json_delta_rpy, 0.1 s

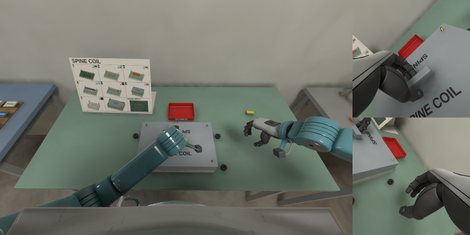R 372 -305 163, 0 -1 -100, 94 33 -1, 34, tips 15 22 125, 24 71 125, 7 71 125. L 395 -1 104, 0 0 -100, -100 1 0, 36, tips 15 -21 125, 24 -72 126, 7 -72 125. Base. Head 0 53. Camera 101 0 667, 60 0 -80, 0 -100 0

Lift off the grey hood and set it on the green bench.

{"left": {"grip": 0.29, "thumb": {"thumb_x": -0.1, "thumb_y": -6.9, "thumb_z": 0.0}, "index": {"index_x": 0.0, "index_y": 7.1, "index_z": 0.0}, "middle": {"middle_x": 0.0, "middle_y": 4.6, "middle_z": 0.0}}}
